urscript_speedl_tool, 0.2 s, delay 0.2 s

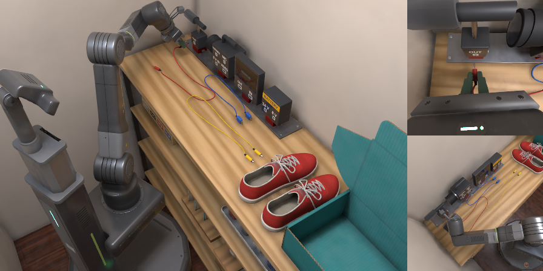R -126 1039 1507, 41 86 30, 59 0 -80, 10. Camera 1110, -2 73 68, 100 3 0

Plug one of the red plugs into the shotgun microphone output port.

speedl(in_tool([0.007, 0.001, 0.013, -0.01, -0.01, 0.02]), a=5)
rq_move(255)
